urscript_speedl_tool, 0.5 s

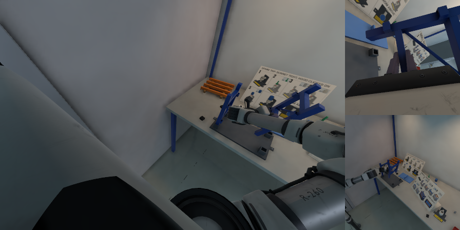R 511 428 401, 97 21 10, 23 -94 -23, 18. Base. Head 34 46. Camera 643, 0 72 70, 100 0 0

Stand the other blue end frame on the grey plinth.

speedl(in_tool([-0.081, -0.096, 0.100, -0.39, -0.18, -0.41]), a=5)
rq_move(253)
set_base([0.000, 0.000, 0.000])
set_head([0.00, 0.00])
